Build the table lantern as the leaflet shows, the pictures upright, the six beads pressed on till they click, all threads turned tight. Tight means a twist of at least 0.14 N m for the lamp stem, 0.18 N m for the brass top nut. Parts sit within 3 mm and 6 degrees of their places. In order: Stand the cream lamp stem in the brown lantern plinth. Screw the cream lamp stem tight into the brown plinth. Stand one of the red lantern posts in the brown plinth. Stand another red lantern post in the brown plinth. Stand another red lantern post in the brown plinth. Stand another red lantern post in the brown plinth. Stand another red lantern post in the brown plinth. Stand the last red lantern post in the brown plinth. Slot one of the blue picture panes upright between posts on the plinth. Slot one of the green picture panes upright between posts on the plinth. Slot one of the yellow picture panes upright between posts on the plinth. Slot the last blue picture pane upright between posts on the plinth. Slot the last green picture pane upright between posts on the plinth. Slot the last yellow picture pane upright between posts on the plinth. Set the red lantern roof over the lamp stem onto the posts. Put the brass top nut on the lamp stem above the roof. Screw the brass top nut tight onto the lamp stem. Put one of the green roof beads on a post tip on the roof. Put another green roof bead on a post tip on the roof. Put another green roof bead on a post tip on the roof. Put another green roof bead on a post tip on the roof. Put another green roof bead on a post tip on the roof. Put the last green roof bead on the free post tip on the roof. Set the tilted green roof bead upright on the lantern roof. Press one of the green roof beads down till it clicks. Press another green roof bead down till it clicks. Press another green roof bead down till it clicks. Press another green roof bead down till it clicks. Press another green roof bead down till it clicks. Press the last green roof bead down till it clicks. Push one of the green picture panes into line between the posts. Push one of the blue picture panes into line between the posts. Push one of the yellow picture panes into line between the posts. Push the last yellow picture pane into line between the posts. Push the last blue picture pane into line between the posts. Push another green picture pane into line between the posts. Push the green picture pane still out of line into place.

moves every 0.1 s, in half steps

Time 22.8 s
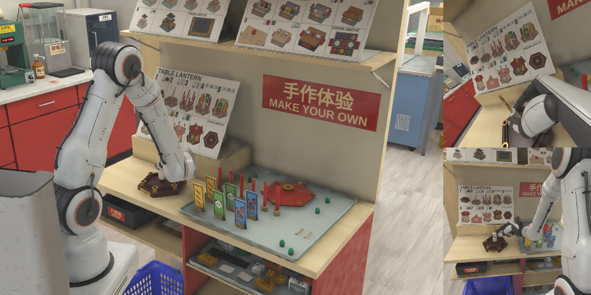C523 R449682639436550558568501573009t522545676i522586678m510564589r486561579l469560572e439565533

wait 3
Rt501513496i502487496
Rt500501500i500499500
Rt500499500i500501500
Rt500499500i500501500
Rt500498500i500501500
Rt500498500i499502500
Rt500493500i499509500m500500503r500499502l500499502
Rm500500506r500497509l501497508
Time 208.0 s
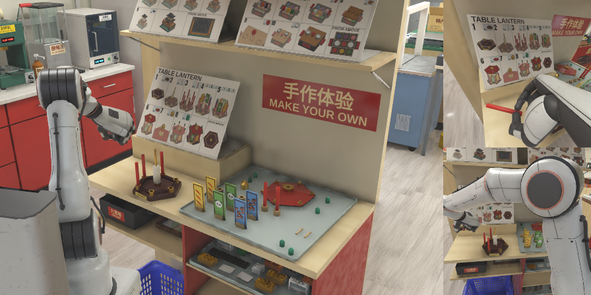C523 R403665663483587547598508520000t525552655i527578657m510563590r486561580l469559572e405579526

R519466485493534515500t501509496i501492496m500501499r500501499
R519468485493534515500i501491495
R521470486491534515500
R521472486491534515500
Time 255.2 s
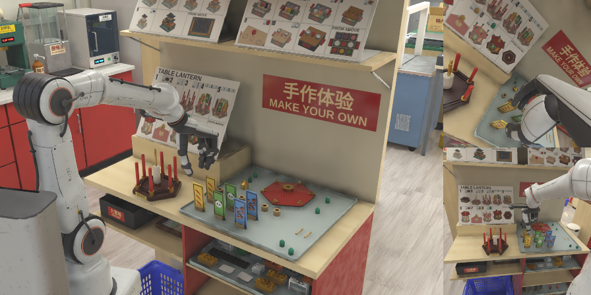C523 R483665599510599494564498577043t522531677i533594678m509596678r486557594l470556584e409574489

R542502461497500495500t500511500i500495500m500488500
R542502461495498495500t500511500i500495500m500495500
R542504461495498495500t500507500i500499500
R542504461497498495500t500502499i500495499m500497499r500500499
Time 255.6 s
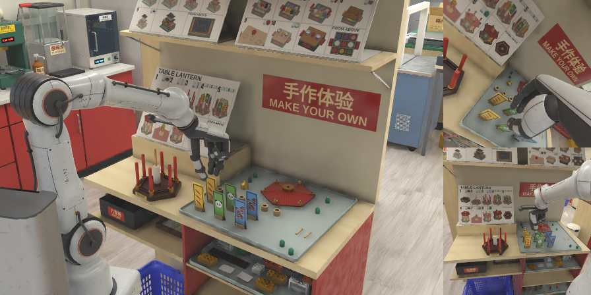C523 R493666590513599491563498577021t522544677i533586678m509587678r486557594l470556584e408574488

R542504461497498495500t500501500i500499500m500498500r499500500
R542502461495500495500m500500499
R542504463495500495500t500505499i500499499m500500499r500500499l501500499
R542504463495498495500t499504500i501500500m500500501r500500501l501500500
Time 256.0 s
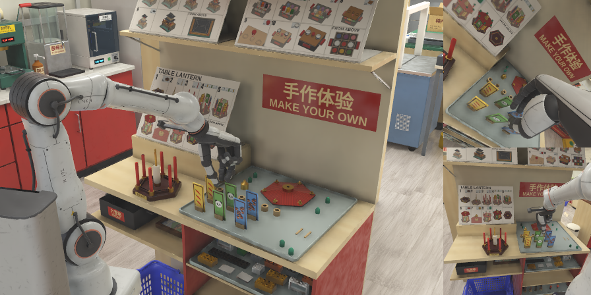C523 R502667582516598489563499578018t522546676i533584678m509585677r486557593l470556584e407574489

R542504461t500503500i500499500m500499501r501500500
R542502461497498495500t500505499i499497500m500497500r500501497l500500498
R542502461495498495500t500499500i500501500m500499500r500500501l500500501
R537504464495498495500t500498500m500501500r500500501l500500501
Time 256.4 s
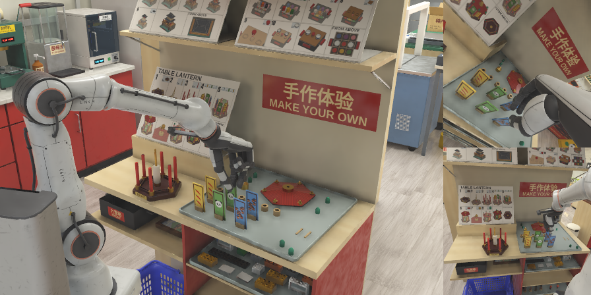C523 R512668573519597486561499579011t522551676i533582678m509583678r486557592l470556583e407574491

R527508477
R513512486
R505510493
R503504496
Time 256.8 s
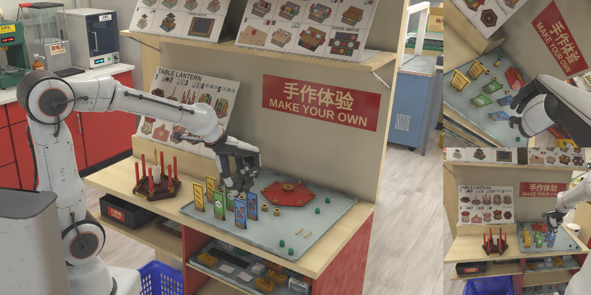C523 R516670570520597485561500579016t521548676i534585678m509585678r486557594l470555585e409573492

hold
hold
hold
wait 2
R498500502
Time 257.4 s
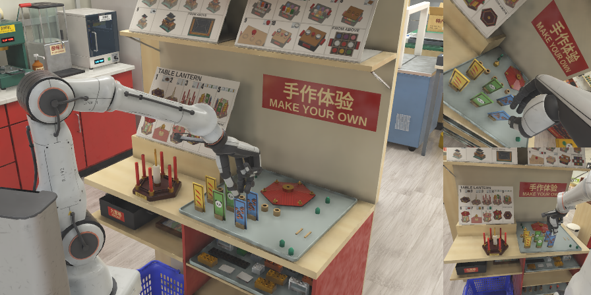C523 R516670570520597485561499579016t521548676i534585678m509585678r486557594l470555585e409573492

hold
hold
hold
R498518500
R496536499
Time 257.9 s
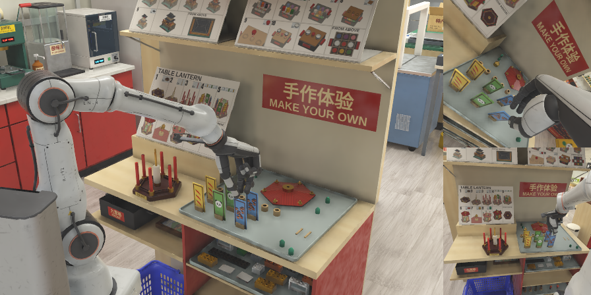C523 R516671570520597485561500579016t522548676i534585678m509585678r486557594l470555585e409573492

R498542500
R500536500
R498520500
R498506500
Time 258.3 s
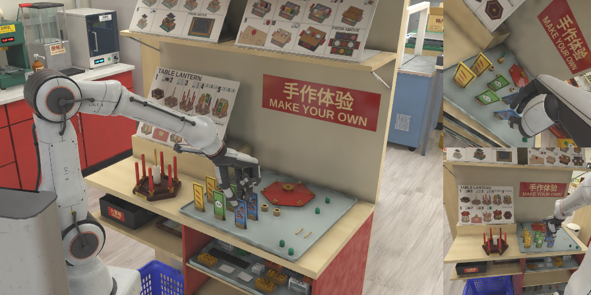C523 R516679570520597485561500579016t522548676i534585678m509585678r486557594l470555585e411573494

hold
Rt500501500i500498500m500497500
Rt500504500i500495500m500495500
Rm500495500
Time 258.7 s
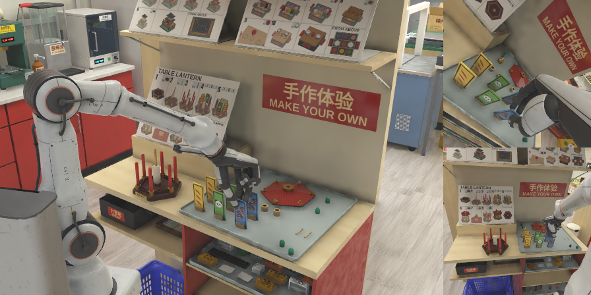C523 R516679570520597485561500579010t522550676i534582678m509581678r486557594l470555585e411573494

Rt500503500i500495500m500495500
Rt500503500i500495500m500495500
Rt500503500i500495500m500495500
Rt500503501i500495500m500496500
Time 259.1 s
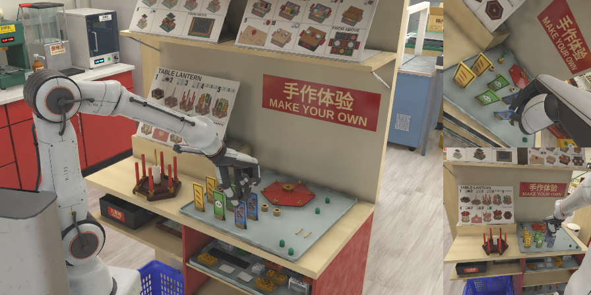C523 R516679570520597485561499579002t522553677i534576678m509576678r486557594l470555585e411573494

Rt500502499i499499499m500499499
Rt500506497i499498498m500498498r500500497l500500498
Rt501510496i499497498m500497497r500500496l501501496
R498496498t501509497r500500496
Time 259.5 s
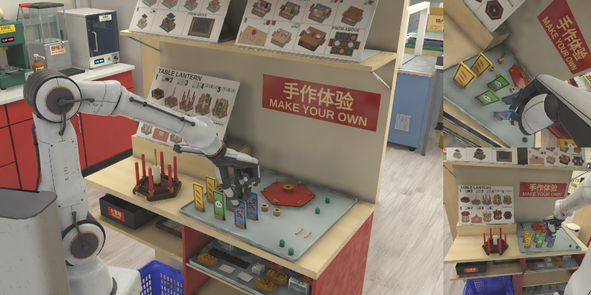C523 R516679570520597485561500579000t522554676i534576678m509575677r486557590l470556581e411573494

R495482493i499496499r500500496l501501496
R492464490m499496499r500500496l501501497
R493458493r500501496l501501497
R497462495r499501496l500501497
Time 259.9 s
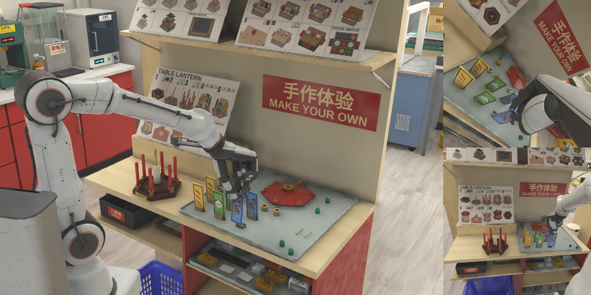C523 R514672568521597485561499579000t522554676i534576678m509575678r486558585l470558577e408574491

R498476498
Rr499501496l500501497
hold
Rl500501497
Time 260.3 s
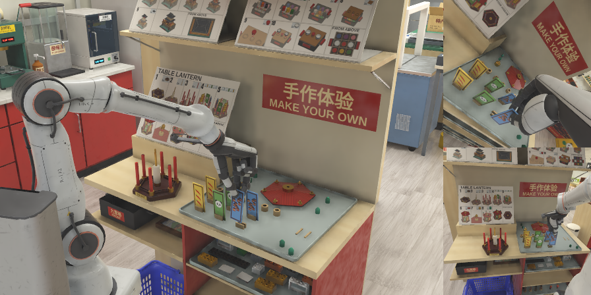C523 R514670568520597485561499579000t522554676i534576678m509575678r486558581l469559574e407574490

R500496500m500496498r500502498
R500480500
R500460500
R497436507500504500500
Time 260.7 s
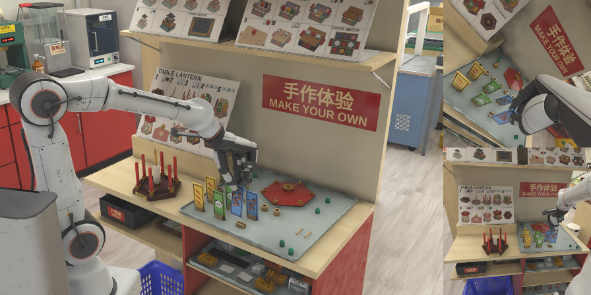C523 R514664568520597485561499579000t522554676i534576678m509575678r486560580l469559572e406574490

R490420519498508500500
R480422541498514498500
R471438566500522498500
R464464583500530498500
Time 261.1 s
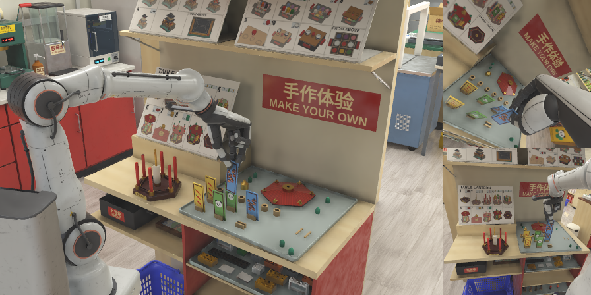C523 R509649579519597483572498570000t522554676i534576678m509575678r486560580l469559572e406574488

R460484592498532498500
R456496593498532498500
R452498593500534498500
R447500588501534496500
